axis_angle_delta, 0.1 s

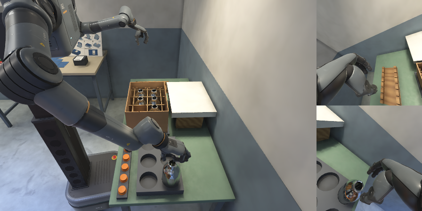R 490 -453 229, 0 1 -100, 99 -15 0, 61, tips 17 8 124, 27 85 125, 6 86 124, -13 40 67. L 479 401 452, 1 0 -100, -90 -43 -1, 44, tips 17 -16 124, 26 -77 124, 6 -77 125, -13 -40 66. Base. Camera 332 -850 832, 17 77 -61, 98 -21 1

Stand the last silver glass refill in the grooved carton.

right position: 0.0 0.4 -0.8; gripper: 5.2; thumb: 0.0 0.6 0.0; index: 0.0 -0.5 0.0; middle: 0.0 -0.5 0.0; ring: 0.0 0.0 0.0
left position: 0.0 0.0 0.0; gripper: 4.5; thumb: 0.0 0.0 0.0; index: 0.0 0.0 0.0; middle: 0.0 -0.1 0.0; ring: 0.0 0.0 0.0
base: 0.0 0.0 0.0
